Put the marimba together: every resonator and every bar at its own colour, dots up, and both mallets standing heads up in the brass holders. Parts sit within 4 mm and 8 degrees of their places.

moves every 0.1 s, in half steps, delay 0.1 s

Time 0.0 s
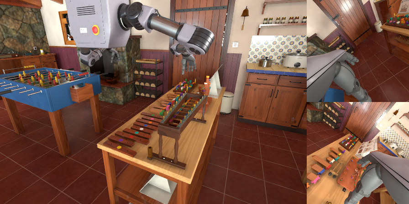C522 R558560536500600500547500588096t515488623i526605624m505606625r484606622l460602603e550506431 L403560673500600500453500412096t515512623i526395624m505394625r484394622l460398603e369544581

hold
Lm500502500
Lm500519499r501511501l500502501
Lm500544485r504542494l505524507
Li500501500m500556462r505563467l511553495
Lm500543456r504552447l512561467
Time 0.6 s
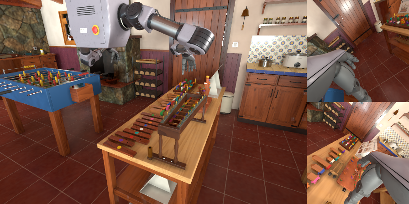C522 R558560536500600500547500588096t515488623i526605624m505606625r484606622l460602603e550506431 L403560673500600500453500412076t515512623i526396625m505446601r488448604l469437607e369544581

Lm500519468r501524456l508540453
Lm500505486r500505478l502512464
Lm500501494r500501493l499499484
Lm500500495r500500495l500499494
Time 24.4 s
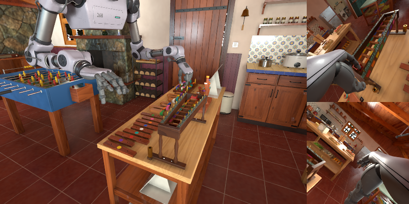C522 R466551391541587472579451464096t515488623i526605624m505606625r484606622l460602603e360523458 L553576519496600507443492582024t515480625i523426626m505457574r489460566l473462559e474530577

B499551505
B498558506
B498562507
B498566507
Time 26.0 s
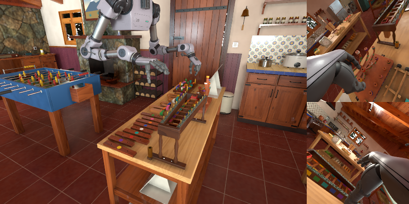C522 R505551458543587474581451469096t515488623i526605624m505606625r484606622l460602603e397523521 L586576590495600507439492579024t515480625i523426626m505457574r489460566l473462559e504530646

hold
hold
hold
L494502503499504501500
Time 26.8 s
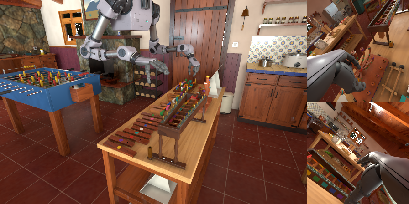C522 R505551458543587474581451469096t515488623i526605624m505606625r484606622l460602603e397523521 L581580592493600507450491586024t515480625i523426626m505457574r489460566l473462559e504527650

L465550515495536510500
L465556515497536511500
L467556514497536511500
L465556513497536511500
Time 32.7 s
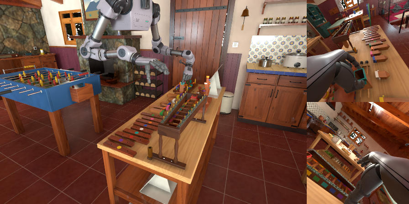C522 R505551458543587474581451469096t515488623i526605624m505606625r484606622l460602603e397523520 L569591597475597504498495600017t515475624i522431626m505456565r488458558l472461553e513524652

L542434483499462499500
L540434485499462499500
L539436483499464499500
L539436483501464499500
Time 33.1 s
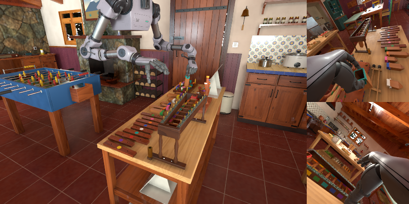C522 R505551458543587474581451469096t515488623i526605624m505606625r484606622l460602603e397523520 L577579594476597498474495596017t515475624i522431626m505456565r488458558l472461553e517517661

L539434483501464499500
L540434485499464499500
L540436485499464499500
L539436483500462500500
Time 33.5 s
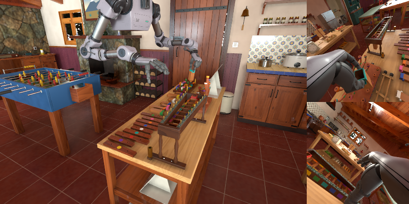C522 R505551458543587474581451469096t515488623i526605624m505606625r484606622l460602603e397523521 L586564590478597492449495586017t515475624i522431626m505456565r488458558l472461553e521511665

L539438483500462500500
L542438483500462497500
L543440482500464497500
L546448479500464500500
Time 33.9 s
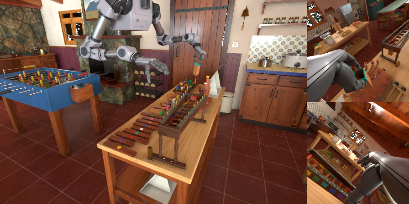C522 R505551458543587474581451469096t515488623i526605624m505606625r484606622l460602603e397523521 L596549586482597486425496566017t515475624i522431626m505456565r488458558l472461553e525511663

L549452480500462500500
L551462478501464499500
L555468477501464499500
L561476472501462499500
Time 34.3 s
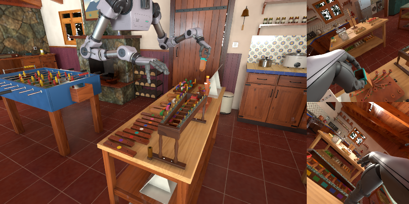C522 R505551458543587474581451469096t515488623i526605624m505606625r484606622l460602603e397523521 L606541582486597482412496546017t515475624i522431626m505456565r488458558l472461553e530523646

L564484472501462499500
L564498472501464499500
L564506472501464499500
L555516474503464497500
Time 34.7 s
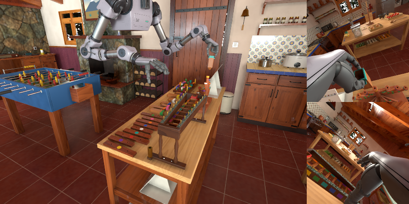C522 R505551458543587474581451469096t515488623i526605624m505606625r484606622l460602603e397523521 L619538576492597478402497520017t515475624i522431626m505456565r488458558l472461553e536531620

L548526475503464497500
L536538480501464499500
L526546487501466499500
L515550492503472497500
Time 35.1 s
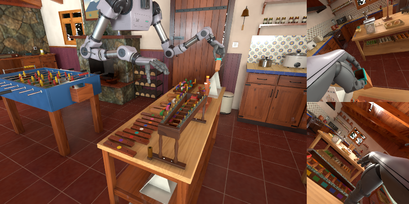C522 R505551458543587474581451469096t515488623i526605624m505606625r484606622l460602603e397523521 L629544571499597477400497493017t515475624i522431626m505456565r488458558l472461553e536533604

L504548496501478499500
L500536500503484500500
L500522500503490500500
hold
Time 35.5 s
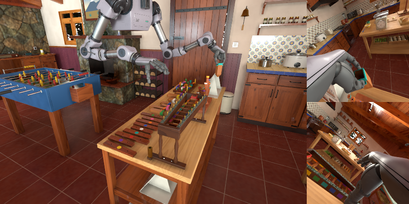C522 R505551458543587474581451469096t515488623i526605624m505606625r484606622l460602603e397523521 L631552571502598479402498478017t515475624i522431626m505456565r488458558l472461553e533535599

L500504500
L499502501
hold
hold
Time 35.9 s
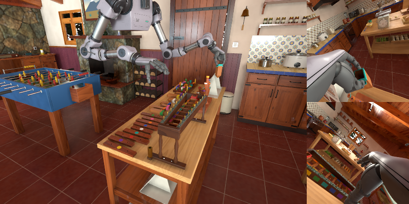C522 R505551458543587474581451469096t515488623i526605624m505606625r484606622l460602603e397523521 L631553571503598479403498478017t515475624i522431626m505456565r488458558l472461553e532535599

hold
B499497497
B495490489
B490479477
B485469466
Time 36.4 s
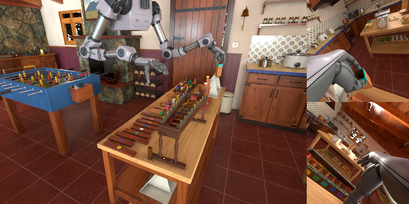C522 R499551454542587473580451466096t515488623i526605624m505606625r484606622l460602603e392523520 L628553563502598479402498481017t515475624i522431626m505456565r488458558l472461553e530535594

B480460455
B476452446
B472446439
B470443435
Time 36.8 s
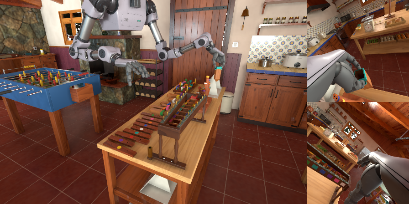C522 R470551440538587468575451456096t515488623i526605624m505606625r484606622l460602603e369523519 L612553531499598479400498494017t515475624i522431626m505456565r488458558l472461553e517535571

B469442433
B469442433
B471445437
B473448441
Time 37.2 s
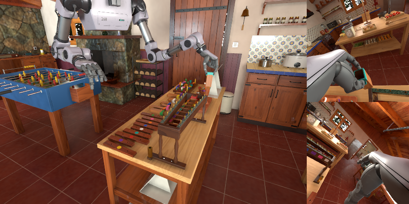C522 R423551426531587461565451442096t515488623i526605624m505606625r484606622l460602603e340523524 L580553488495598480401498513017t515475624i522431626m505456565r488458558l472461553e495535545

B477455449
B481462457
B486471467
B491482480
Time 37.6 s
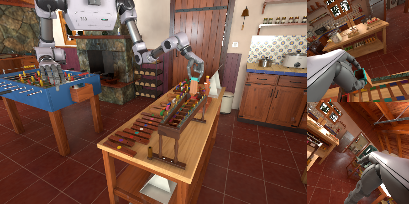C522 R387551422525587457556451433096t515488623i526605624m505606625r484606622l460602603e321523530 L551553460492598481404498527017t515475624i522431626m505456565r488458558l472461553e477535531

B497493491
hold
hold
hold
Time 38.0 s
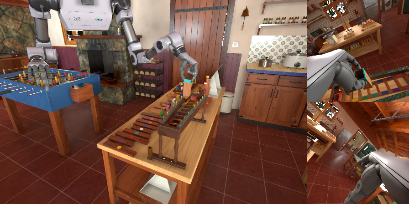C522 R382551422524587456554451432096t515488623i526605624m505606625r484606622l460602603e319523530 L547553456492598481405498530017t515475624i522431626m505456565r488458558l472461553e476535530

hold
hold
hold
L497512500
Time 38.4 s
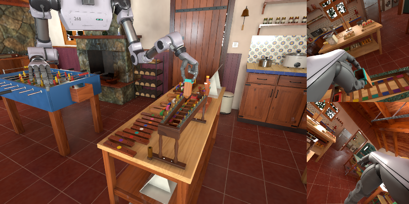C522 R381551422524587456554451432096t515488623i526605624m505606625r484606622l460602603e319523530 L546553456492598481405498530017t515475624i522431626m505456565r488458558l472461553e476535530

L496526498501500499500
L492540497
L490548495502502496500
L490552495502502496500
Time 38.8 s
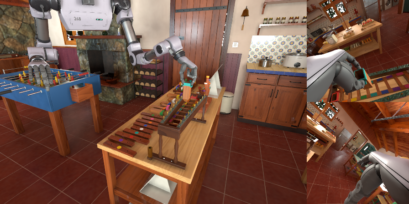C522 R381551422524587456554451432096t515488623i526605624m505606625r484606622l460602603e319523530 L545561455493598482405499531017t515475624i522431626m505456565r488458558l472461553e472536530

L492554497502500496500
L494554497
L496556498
L497560500
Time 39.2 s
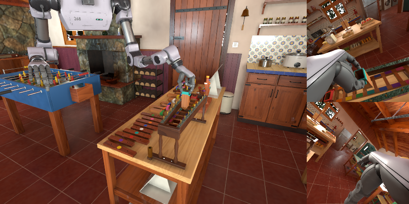C522 R381551422524587456554451432096t515488623i526605624m505606625r484606622l460602603e319523531 L544575455495598483405500531017t515475624i522431626m505456565r488458558l472461553e468537531

L499562501
L500562500
L500560500
L500550500
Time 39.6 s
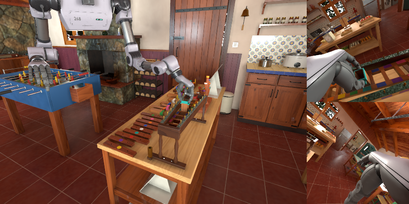C522 R381551422524587456554451432096t515488623i526605624m505606625r484606622l460602603e319523530 L543586455495598483405500531017t515475624i522431626m505456565r488458558l472461553e467537531

L499538501
L500526500
L500518500
hold
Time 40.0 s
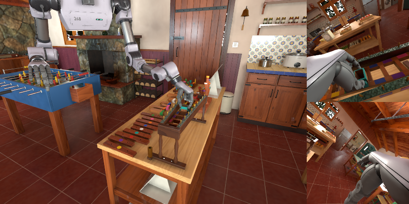C522 R381551422524587456554451432096t515488623i526605624m505606625r484606622l460602603e319523531 L544593455495598482405501531017t515475624i522431626m505456565r488458558l472461553e467537530

L499502501
hold
hold
L500500500t501495499i499507498l500500499
Lt501498500i500502500
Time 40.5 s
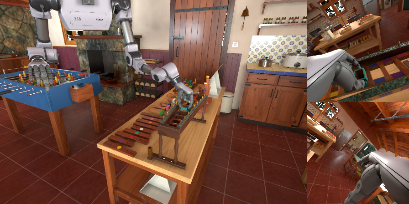C522 R381551422524587456554451432096t515488623i526605624m505606625r484606622l460602603e319523530 L543593455495598482405501531017t515475624i522431626m505456565r488458558l472461553e467537531

Lt500501500i500499500l500500501
Ll500500501
Lt500501500i500499500
Lt500501500i500499500
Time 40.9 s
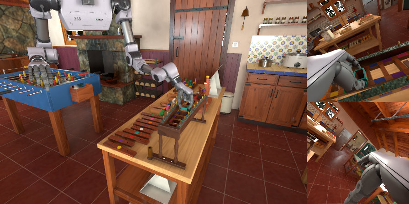C522 R381551422524587456554451432096t515488623i526605624m505606625r484606622l460602603e319523530 L543593455495598482405501531019t515476624i523429626m505456565r488458558l472461553e467537531

Lt500503500i500497500
Lt500503500
Lt500503500m500500502r500501502l500501501
Lt500502500m500501505r500501505l500501504
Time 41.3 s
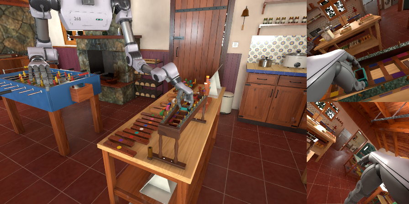C522 R381551422524587456554451432096t515488623i526605624m505606625r484606622l460602603e319523530 L543593455495598482405501531023t515479624i523426626m505456565r488458558l472461553e467537531

L500498500m500501507r500501506
L500488500r500501505l500501504
L500472500m500500504r500501503l500501503
L500444500r500500502
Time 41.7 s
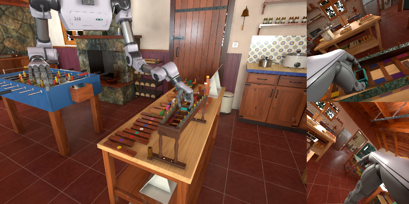C522 R381551422524587456554451432096t515488623i526605624m505606625r484606622l460602603e319523530 L543589455495598482405501530024t515480624i523426626m505457573r489460565l473462559e467537531

L500426506500496500500m500500502
L494442532500482500500r500500501
L489468565500470500500
L485486587499464501500
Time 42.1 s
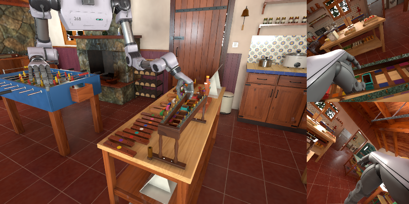C522 R381551422524587456554451432096t515488623i526605624m505606625r484606622l460602603e319523530 L542578464498598481401501515024t515480624i523426626m505457574r489460566l473463559e465539536

L486494591499462501500
L486498594499462501500
L484502598500462500500
L484506601500462500500
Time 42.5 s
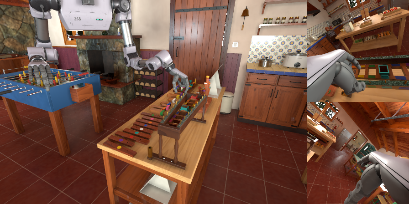C522 R381551422524587456554451432096t515488623i526605624m505606625r484606622l460602603e319523530 L539577482503598480400501491024t515480624i523426626m505457574r489460566l473463559e460541551

L486508597499462501500
L484514596499462501500
L486522594499462499500
L486530589500462500500
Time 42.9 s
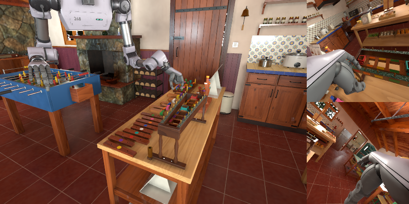C522 R381551422524587456554451432096t515488623i526605624m505606625r484606622l460602603e319523530 L536581505509598480408500460024t515480624i523426626m505457574r489460566l473463559e457540566

L485534587499462501500
L486542586499462501500
L486548583500462500500
L488554579500462500500
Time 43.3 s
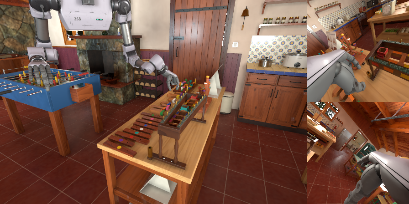C522 R381551422524587456554451432096t515488623i526605624m505606625r484606622l460602603e319523530 L534589521513597482421499439024t515480624i523426626m505457574r489460566l473463559e455537577

L487558574497462500500
L488564576497462500500
L488566573499462501500
L488568573499462501500
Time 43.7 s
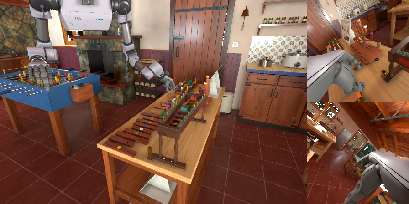C522 R381551422524587456554451432096t515488623i526605624m505606625r484606622l460602603e319523530 L531602537518597484441498419024t515480624i523426626m505457574r489460566l473463559e454535583

L488566573500464500500
L487566569500466500500
L490564558500470500500
L494562538499480501500
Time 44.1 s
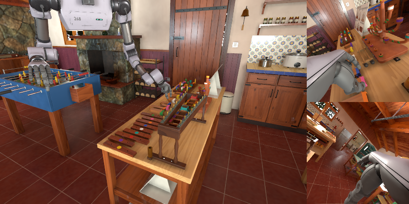C522 R381551422524587456554451432096t515488623i526605624m505606625r484606622l460602603e319523530 L529618553522597489465497406024t515480624i523426626m505457574r489460566l473463559e455535583

L498550518500490500500
L498536507500496500500
L499520501
hold
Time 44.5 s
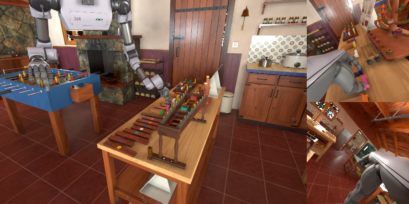C522 R381551422524587456554451432096t515488623i526605624m505606625r484606622l460602603e319523530 L529624554522597489467497406024t515480624i523426626m505457574r489460566l473463559e456536580

hold
hold
hold
L501510499
L500522497
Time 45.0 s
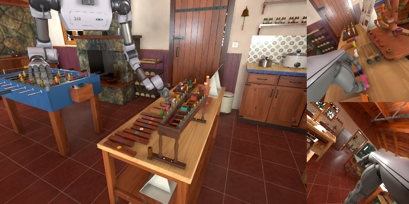C522 R381551422524587456554451432096t515488623i526605624m505606625r484606622l460602603e319523530 L529625554522597489467497406024t515480624i523426626m505457574r489460566l473463559e456536579

L500532497
L500538497
L501540499
L501534499
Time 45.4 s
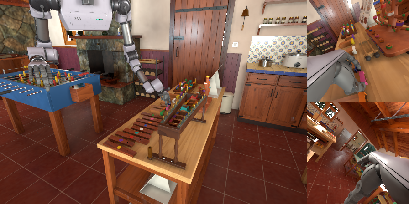C522 R381551422524587456554451432096t515488623i526605624m505606625r484606622l460602603e319523531 L529633553522597489467497406024t515480624i523426626m505457574r489460566l473463559e457538573

L500524500
L500516500
L499510501
L499504501t500501500
